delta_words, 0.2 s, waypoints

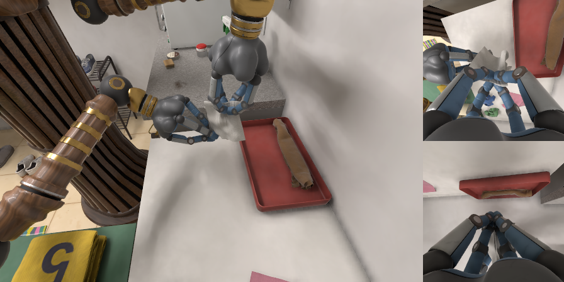R -24 426 420, 84 53 -8, 44 -60 67, 0, tips 0 -9 181, 9 1 183, 1 11 184, -10 -1 184. L 26 318 412, -17 99 1, 76 12 64, 5, tips 0 13 175, 12 3 175, -2 -12 174, -13 -2 175. Base. Camera 1419, -4 74 68, 100 5 0

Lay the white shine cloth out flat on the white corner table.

R right 0 close 1t500527482i459499474m499458473r543501473 L right 0 close 5t500488492i480496486m502520487r521502487 B500500500
